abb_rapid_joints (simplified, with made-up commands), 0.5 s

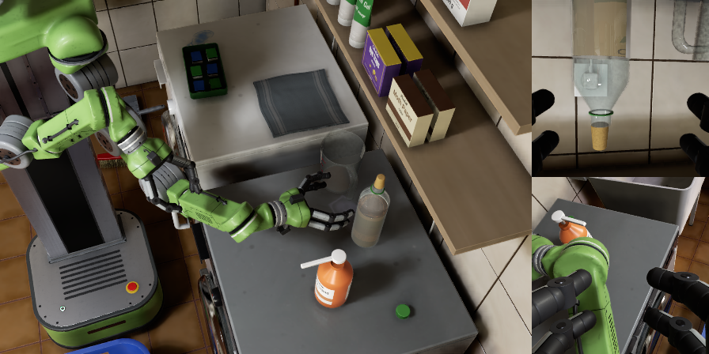R joints -57 40 74 19 133 107 -92, 495 333 361, 56 44 -70, 42 -88 -22, 41, tips 18 -29 147, 18 28 146, -18 28 146, -18 -28 146. L joints 28 30 17 71 86 91 119, 516 690 210, -8 97 -22, -100 -8 1, 102, tips 18 59 147, 18 -59 147, -18 -59 147, -18 58 147. Torso joints 669. Camera 1249 244 1449, -55 20 -81, 33 94 1
T_ROB_R: MoveAbsJ [-56.9,39.6,74.3,18.8,132.7,107.0,-92.2], v10, fine, tool0;
T_ROB_R: g_MoveTo 41.5;
T_ROB_R: Set_thumb [18.4,-29.1,146.5];
T_ROB_R: Set_index [18.4,28.3,146.3];
T_ROB_R: Set_middle [-18.4,28.3,146.3];
T_ROB_R: Set_ring [-18.4,-28.4,146.3];
T_ROB_L: MoveAbsJ [28.4,29.8,17.3,71.4,85.7,90.8,119.1], v10, fine, tool0;
T_ROB_L: g_MoveTo 102.1;
T_ROB_L: Set_thumb [18.4,59.1,146.8];
T_ROB_L: Set_index [18.4,-59.0,146.9];
T_ROB_L: Set_middle [-18.4,-59.0,146.9];
T_ROB_L: Set_ring [-18.4,58.5,147.1];
Set_torso [669.4];

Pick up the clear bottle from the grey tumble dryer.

T_ROB_R: MoveAbsJ [-62.4,37.4,72.6,19.9,135.7,92.6,-102.2], v150, fine, tool0;
T_ROB_R: g_MoveTo 41.2;
T_ROB_R: Set_thumb [18.4,-28.7,146.6];
T_ROB_R: Set_index [18.4,28.7,146.4];
T_ROB_R: Set_middle [-18.4,28.7,146.4];
T_ROB_R: Set_ring [-18.4,-28.7,146.4];
T_ROB_L: MoveAbsJ [28.4,29.6,17.0,71.2,85.7,90.0,120.4], v10, fine, tool0;
T_ROB_L: g_MoveTo 102.4;
T_ROB_L: Set_thumb [18.4,59.2,146.1];
T_ROB_L: Set_index [18.4,-59.3,146.8];
T_ROB_L: Set_middle [-18.4,-59.3,146.8];
T_ROB_L: Set_ring [-18.4,59.5,147.3];
Set_torso [672.6];
